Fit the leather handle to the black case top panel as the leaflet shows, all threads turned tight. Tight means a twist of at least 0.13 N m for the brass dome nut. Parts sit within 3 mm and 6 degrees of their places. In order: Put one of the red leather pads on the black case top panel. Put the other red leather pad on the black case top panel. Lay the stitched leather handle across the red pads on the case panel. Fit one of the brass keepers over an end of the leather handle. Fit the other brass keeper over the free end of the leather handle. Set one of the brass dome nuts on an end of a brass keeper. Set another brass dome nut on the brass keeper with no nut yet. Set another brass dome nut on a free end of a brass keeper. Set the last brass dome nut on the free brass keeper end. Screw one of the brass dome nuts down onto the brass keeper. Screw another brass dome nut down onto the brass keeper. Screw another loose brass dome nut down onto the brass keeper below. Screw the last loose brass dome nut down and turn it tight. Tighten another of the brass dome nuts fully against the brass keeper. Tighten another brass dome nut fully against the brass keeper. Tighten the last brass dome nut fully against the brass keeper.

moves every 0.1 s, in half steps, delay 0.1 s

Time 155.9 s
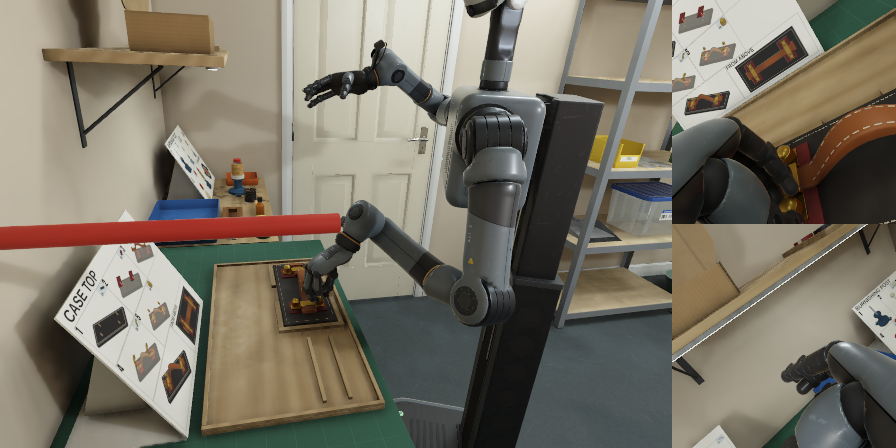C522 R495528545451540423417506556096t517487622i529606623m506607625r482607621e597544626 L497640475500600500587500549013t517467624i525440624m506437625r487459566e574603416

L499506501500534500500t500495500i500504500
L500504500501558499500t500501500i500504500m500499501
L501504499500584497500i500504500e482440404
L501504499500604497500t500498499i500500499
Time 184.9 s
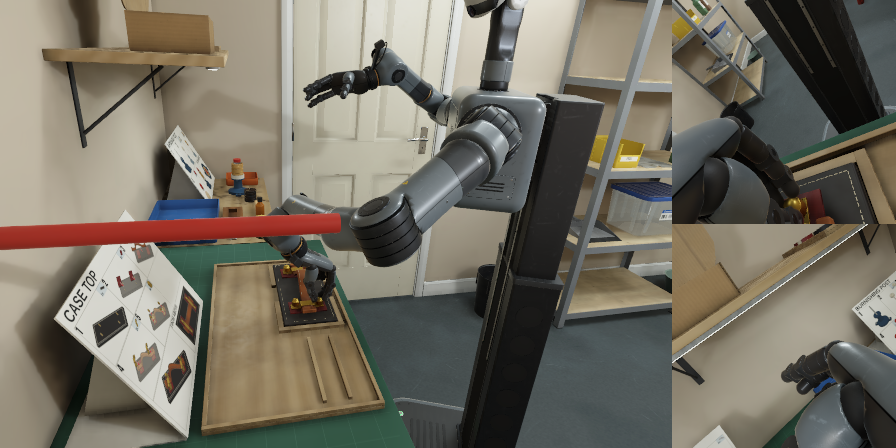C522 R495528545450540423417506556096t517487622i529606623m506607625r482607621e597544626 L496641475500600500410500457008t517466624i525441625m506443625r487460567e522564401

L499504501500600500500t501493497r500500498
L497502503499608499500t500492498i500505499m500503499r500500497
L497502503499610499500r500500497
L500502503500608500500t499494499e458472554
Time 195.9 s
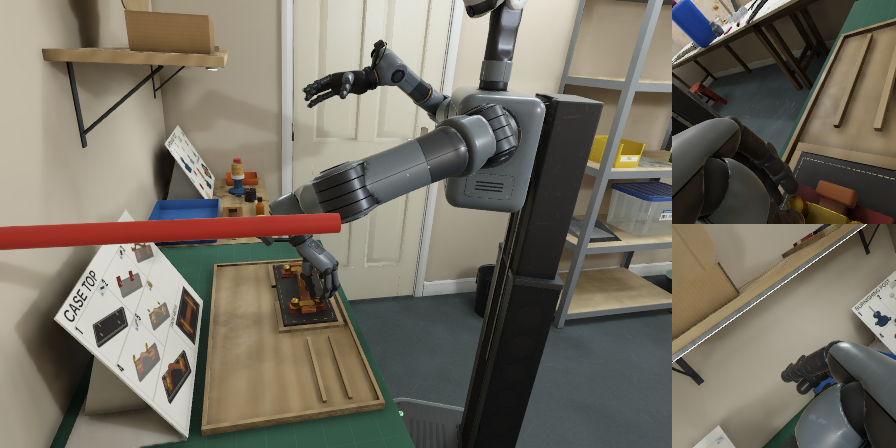C522 R495528545451540423417506556096t517487622i529606623m506607625r482607621e597544626 L496640475500600500403500523013t517467623i525437625m506438625r487460565e509554414

L501500496500392500500
L503500497501396501500
L503500497501412501500e539486441
L501500499500434500500
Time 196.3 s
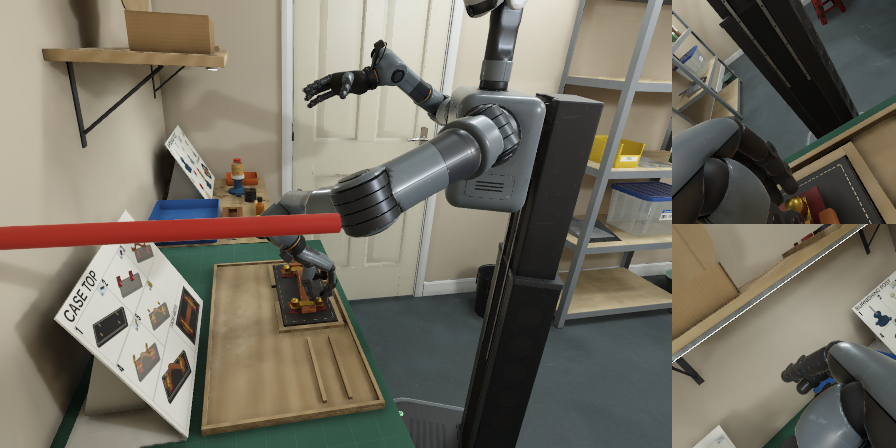C522 R495528545451540423417506556096t517487622i529606624m506607625r482607621e597544626 L496640474500600499414499449014t517468623i525438624m506438625r487460566e517553401

L500500500500464500500
hold
hold
hold
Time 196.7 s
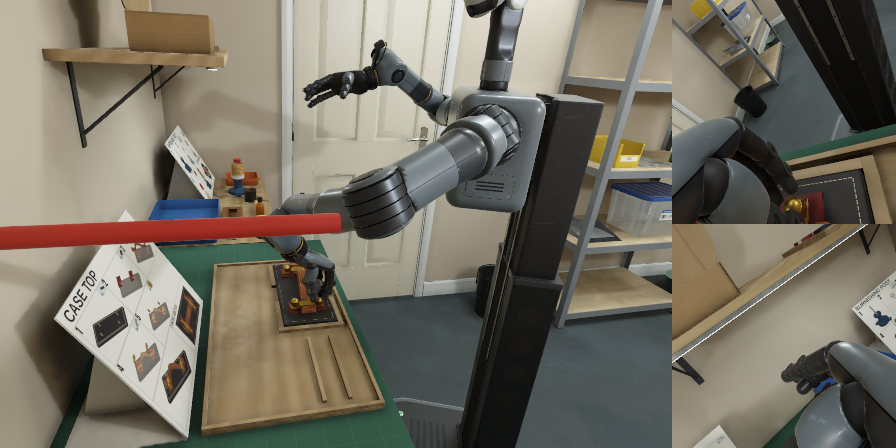C522 R495528545451540423417506556096t517487622i529606623m506607625r482607621e597544626 L496640475500600499423500436014t517468623i525438624m506438625r487460566e519552398

L501506499501506501500t500498500i500502500m500503500
L501512499501514501500t500496500i500504500m500505500
L500510500501532499500t500496500m500505500
L497504500499552499500t500501500i500499500m500501500
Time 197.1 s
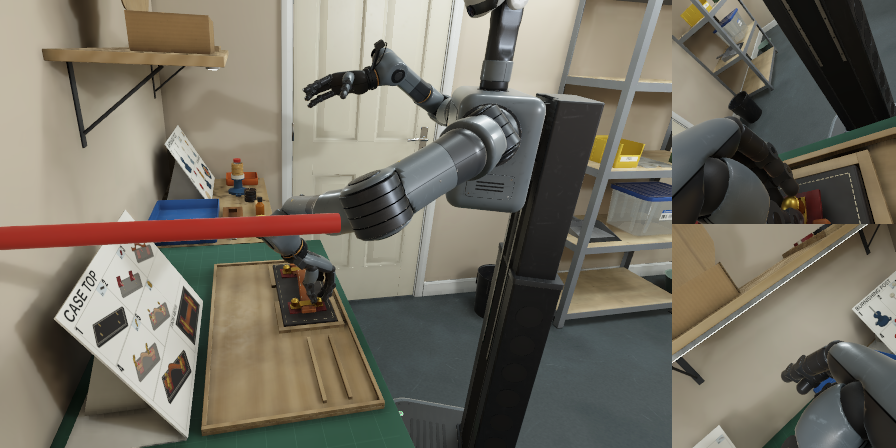C522 R495528545450540423417506556096t517487622i529606623m506607625r482607621e597543626 L496641475500600500416500446009t517466624i525440625m506441625r487460566e518553400

L496504502499578499500t500495498i500502499m500502498r500500499e461508557
L496504502500600500500t500494498r500500498
L499502501500608500500i500504499r500500497
L499502501499610499500t499496499m500503499r500500497e467502565
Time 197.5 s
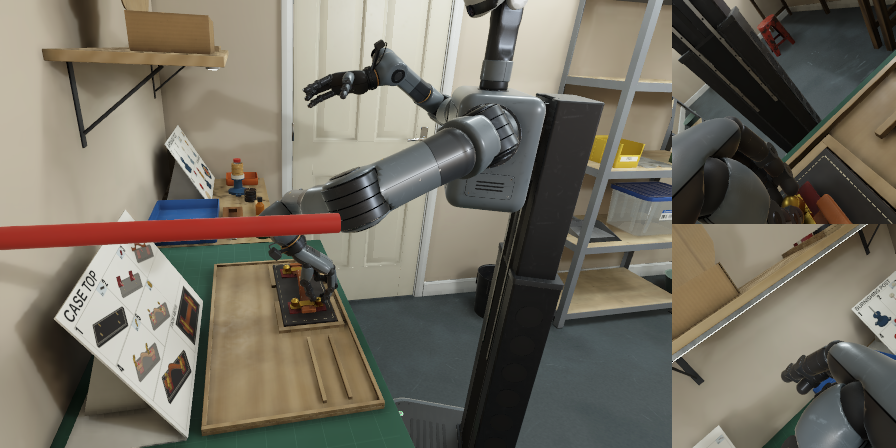C522 R495528545450540423417506556096t517487622i529606623m506607625r482607621e597543626 L496641475500600500401500512008t518464623i525439624m506441624r487460565e510555413

L499502501499610499500
L499502501499606499500
L499502501500590500500
L500502500500566500500
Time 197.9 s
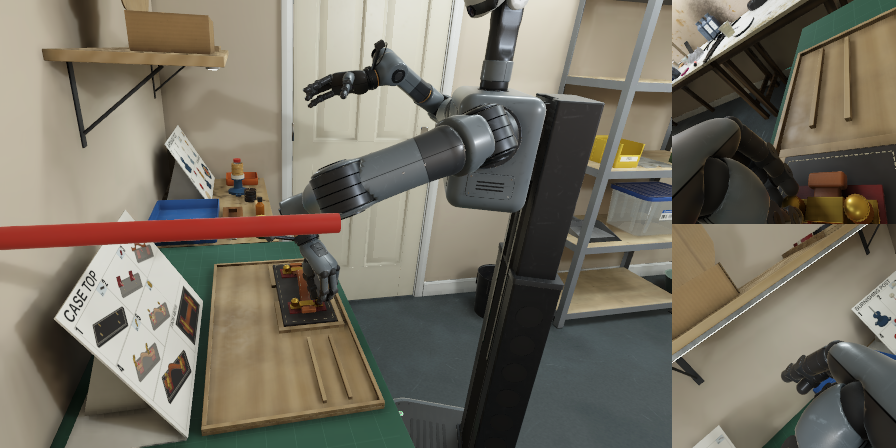C522 R495528545450540423417506556096t517487622i529606623m506607625r482607621e597543626 L496641475500600500437500578008t517464623i525439624m506441624r487460563e505555422

L500502500499536501500
L500502500499514501500
hold
L497502500500500500500
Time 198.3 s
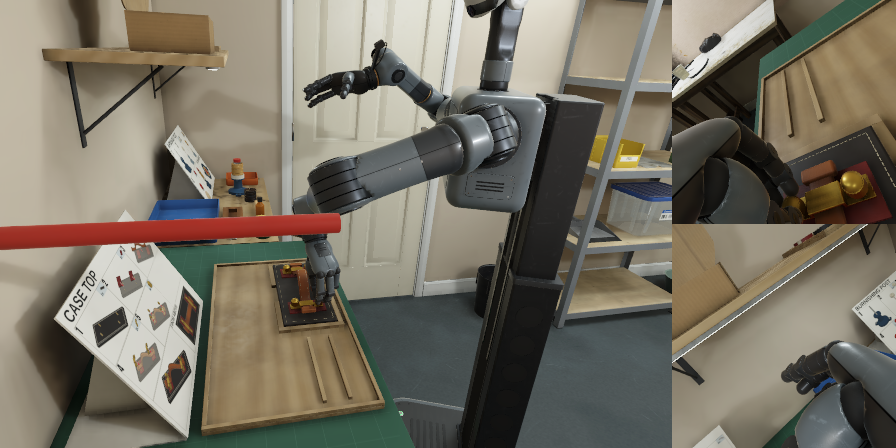C522 R495528545450540423417506556096t517487622i529606623m506607625r482607621e597544626 L496641476500600500451500587008t517465623i525440624m506441624r487460563e505554423

hold
L497500500500498500500t500497499i500503499m500502499
L499494499500496500500t500499500i500501500m500501500
L500488500500488500500t500501500i500499500m500499500e497488497
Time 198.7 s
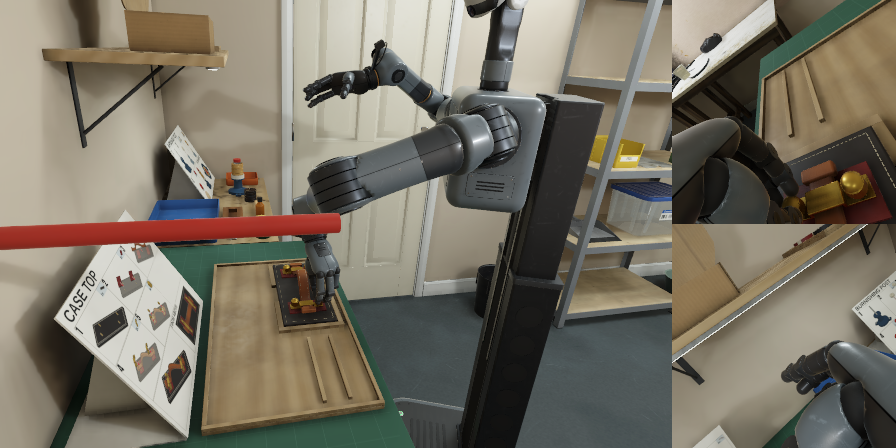C522 R495528545451540423417506556096t517487622i529606623m506607625r482607621e597544626 L496641475500600500450500586008t517465623i525440624m506441624r487460563e505554423

L499492501500468500500i500498500
L499498499500446500500i500499500m500498500
L500502497500420500500t500502500i500499500r500500502
L500500497501400501500r500500503
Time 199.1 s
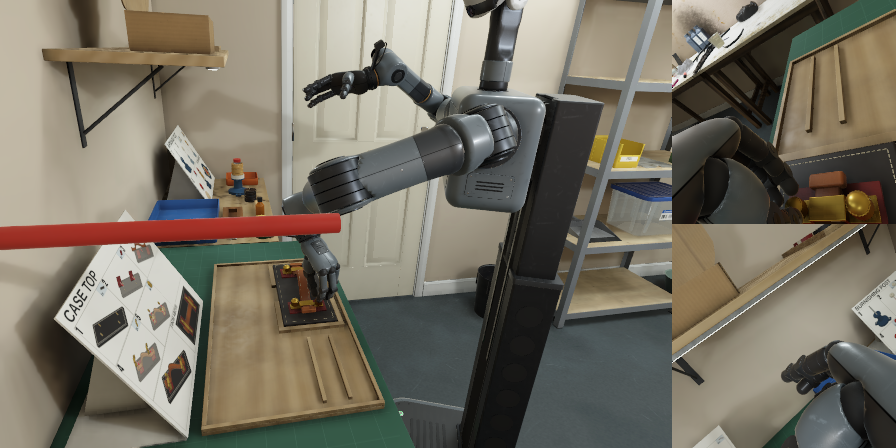C522 R495528546450540423417506556096t517487622i529606623m506607625r482607621e597544626 L496640476500600500420500560010t517466623i525439624m506439624r487460563e506554420

L500500497500394503500t500502500m500499500r500500503
L500500497500392500500r500500502e529496442
L501500496500392500500t500501501
L501500496500394500500
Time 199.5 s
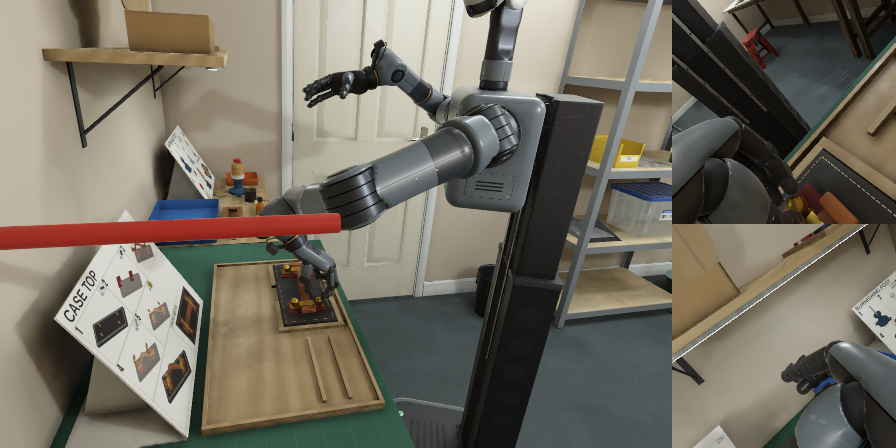C522 R495528545451540423417506556096t517487622i529606623m506607625r482607621e597543626 L495640475500600499402500482013t517468623i525438624m506438624r487460566e512554408

L503502497501412501500e540488439
L501500499501434501500
L503500500503464500500
L503500500
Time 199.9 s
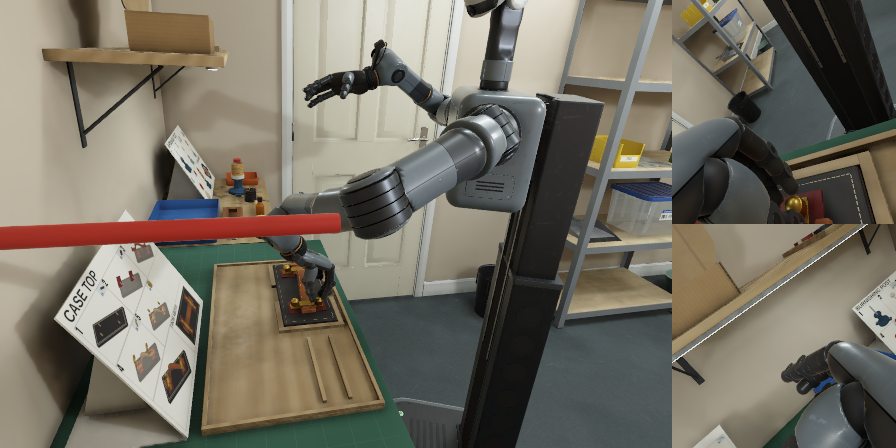C522 R495528545451540423417506556096t517487622i529606623m506607625r482607621e597544626 L496640474500600500422500437013t517468624i525438624m506438624r487460566e519552398

L500500500500498500500
hold
L500500500
L500500500t500496500i500502500m500503500
L500506500500506500500t500494500i500504500m500505500
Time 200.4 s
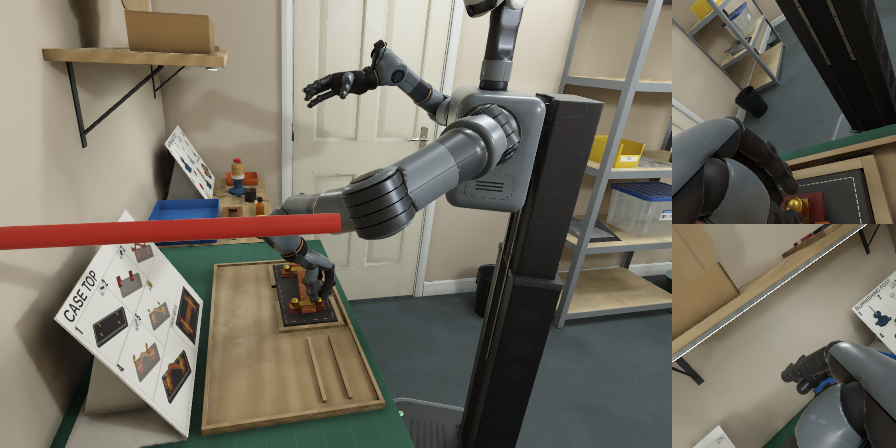C522 R495528545451540423417506556096t517487622i529606623m506607625r482607621e597543626 L496640474500600500423500436013t517468624i525438624m506438624r487460566e519552398

L500512500500514500500t500494500m500505500
L499510501500532500500i500504500m500501500
L499506501500554500500t501494498i500501500m500502499
L497506500500580500500t501492497i500502499m500503498r500500498e462510555
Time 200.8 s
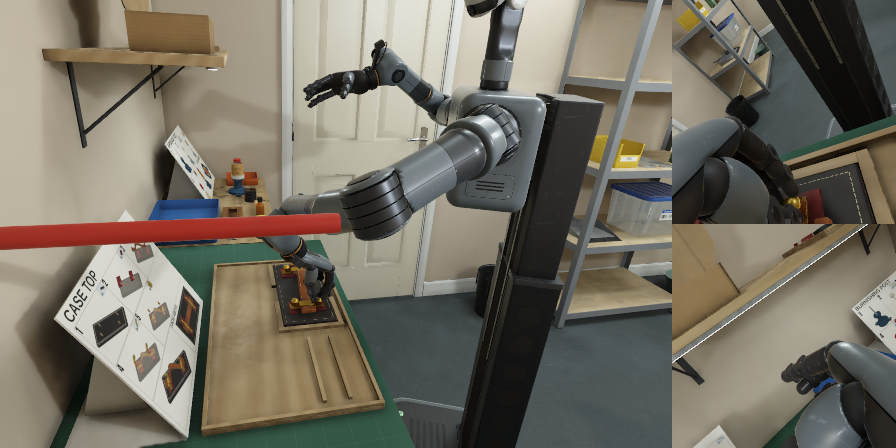C522 R495528545450540423417506556096t517487622i529606624m506607625r482607621e597543626 L496641475500600500413500451007t517464624i525441625m506441625r487460566e516554402

L499506501500598500500r500500497
L499506501499608499500t500494498i500503499
L500504503499610499500i500504499r500499498e466502566
L501504501499610499500
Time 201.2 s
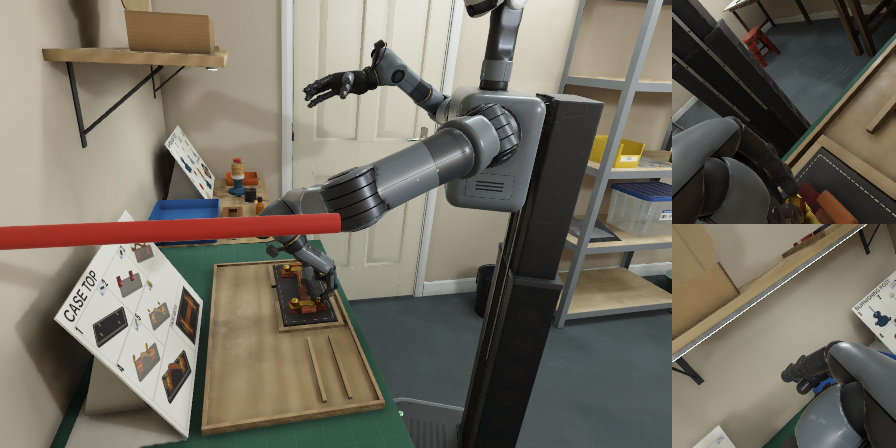C522 R495528545450540423417506556096t517487622i529606623m506607625r482607621e597543626 L496641475500600500403500523007t517463624i525440625m506441624r487460563e508555416

L500504500499606499500
L500504500499588499500
L500504500500566500500
L500504500500538500500
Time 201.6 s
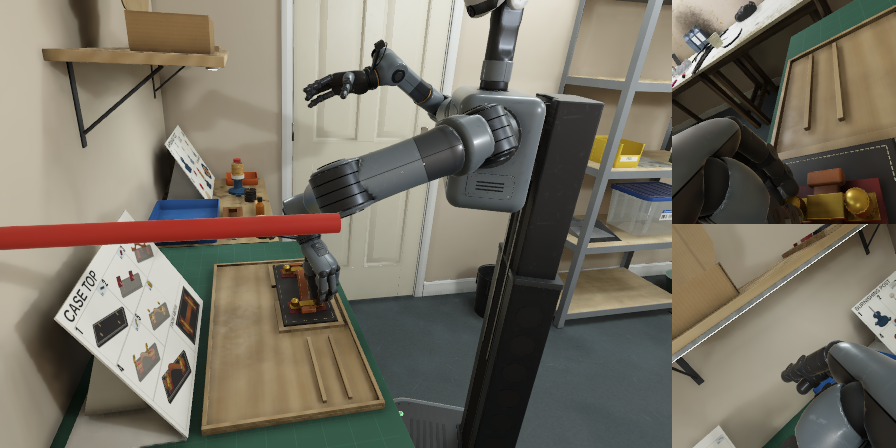C522 R495528546450540423417506556096t517487622i529606623m506607625r482607621e597544626 L496641476500600500442500581007t517463624i525440625m506441625r487459563e505554423

hold
hold
hold
L500500500
hold
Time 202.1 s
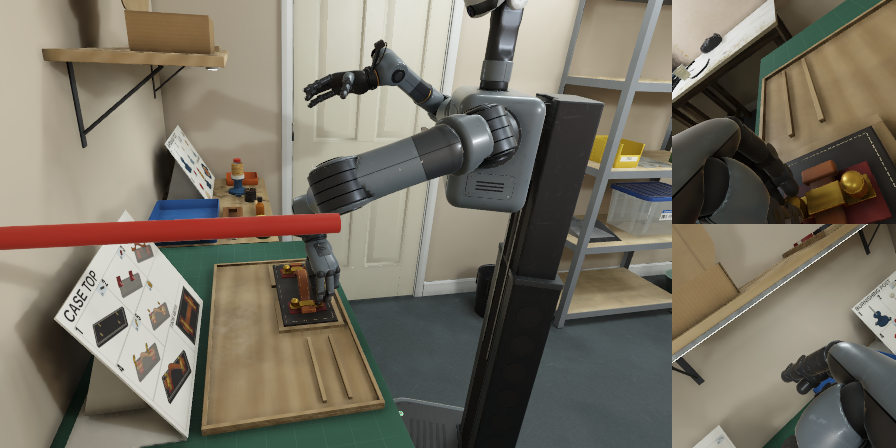C522 R495528545450540423417506556096t517487622i529606623m506607625r482607621e597544626 L496641476500600499451501587006t517463624i525440625m506441625r487459563e505554423

hold
hold
L500500500
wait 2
Lt499493498i500504499r500500499
Li500505498m500504498r500500498
L500502500t500497499i500502499m500502499r500500499
L499504499t501500500i500499500m500499500r500500501
Lt501501500
Lt500502500i500498500m500498500
Lt500503500i500498500m500497500
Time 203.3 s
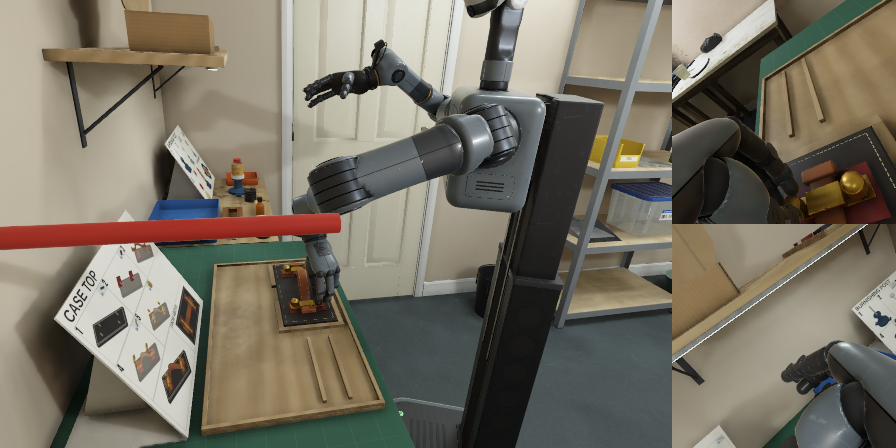C522 R495528545450540423417506556096t517487622i529606623m506607625r482607621e597544626 L496641476500600500451500587008t517464624i525439625m506440624r487459562e505554423

Li500498500
Li500498500
Li500499500
L500498500i500501500m500501500
L500494500
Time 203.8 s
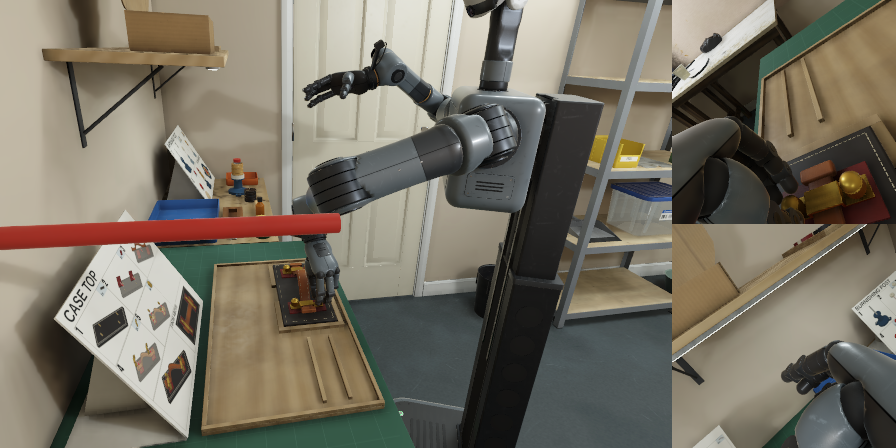C522 R495528545451540423417506556096t517487622i529606623m506607625r482607621e597544626 L496641476500600499451500587014t517467624i525437625m506437625r487459563e505554423

L500488500t500501500
L500484500r500501502
L500480500t500501500r500501503
L500480500r500501503e494480500
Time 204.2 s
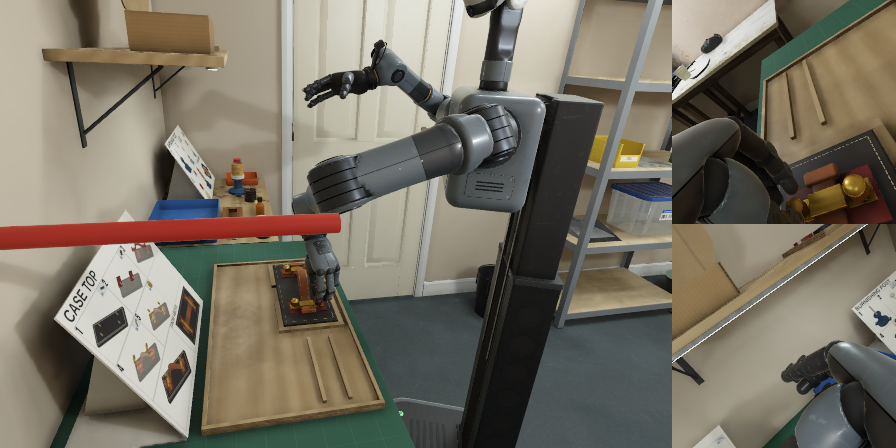C522 R495528545451540423417506556096t517487622i529606623m506607625r482607621e597544626 L496639476500600500451500587013t517468624i525438625m506438624r487459564e505553422

L500486500r500500502e494480500
hold
L500498500r500500501
hold
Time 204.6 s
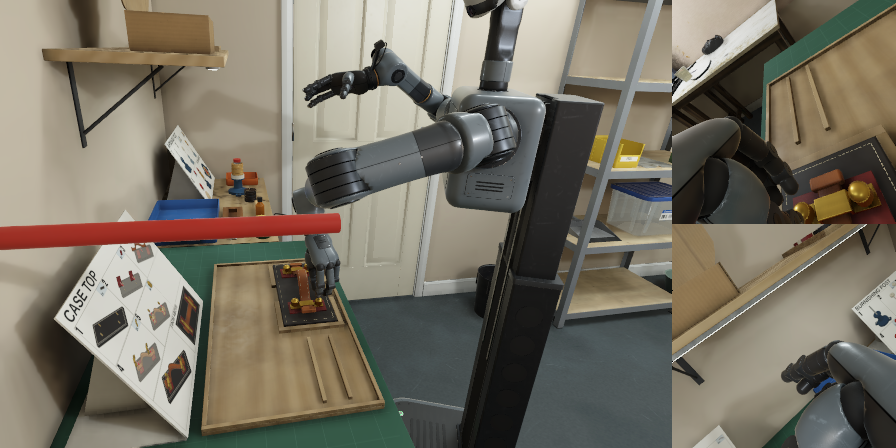C522 R495528545451540423417506556096t517487622i529606623m506607625r482607621e597544626 L496636476500600500451500587014t517468624i525438625m506438624r487460566e504550423

hold
Le493482507
Le484454520
Le480436530
Le482434537
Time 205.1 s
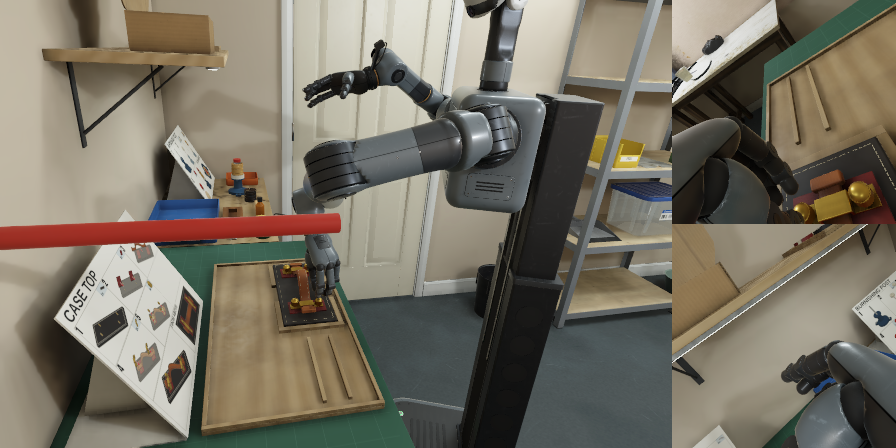C522 R495528545450540423417506556096t517487622i529606623m506607625r482607621e597544626 L496636476500600500451500587014t517468624i525438625m506438624r487460567e501542427

Le485434543
Re499500499 Le489438544
Le492440553
L499498499e496442554
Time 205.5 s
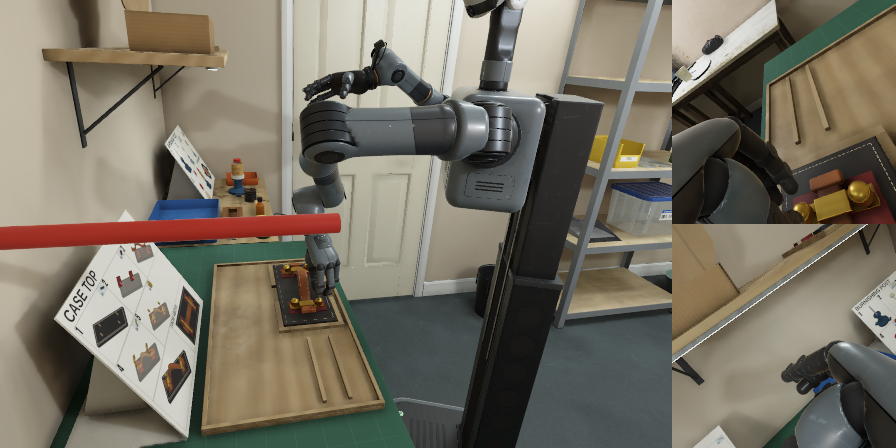C522 R495528545450540423417506556096t517487622i529606623m506607625r482607621e597544626 L496636476500600500451500587014t517468624i525438625m506438624r487460567e498528437

Le501448552
Le503466535
hold
hold
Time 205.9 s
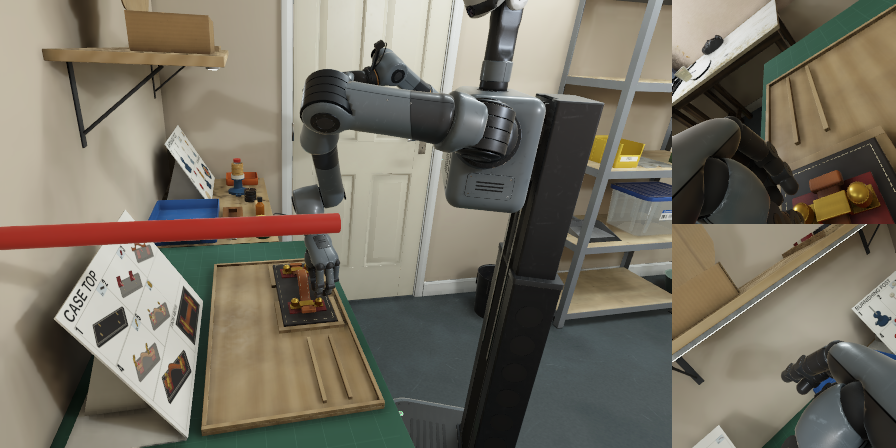C522 R495528546450540423417506556096t517487622i529606623m506607625r482607621e597544626 L496636476500600500451500587014t517468624i525438625m506438624r487460567e499521445

L500500497
hold
Le498510490
L501500501e497528470
